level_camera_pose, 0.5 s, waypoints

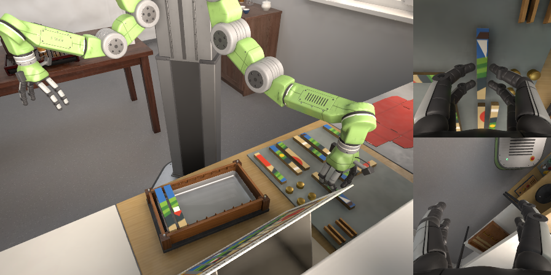R -597 486 859, 0 100 0, 96 0 -28, 126, tips 18 -74 147, 18 74 147, -18 74 147, -18 -74 147. L 391 674 610, 0 100 0, -90 0 -44, 24, tips 19 20 146, 18 -20 146, -18 -20 147, -18 20 147. Base. Camera 721, -2 61 79, 100 3 0
R351622465500600500596500472126t500500500i500500500m500500500r500500500 L598669403500600500410500456024t500500500i500500500m500500500r500500500 B500500500

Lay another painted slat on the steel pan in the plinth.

R351621465 L598674403500600500410500456024
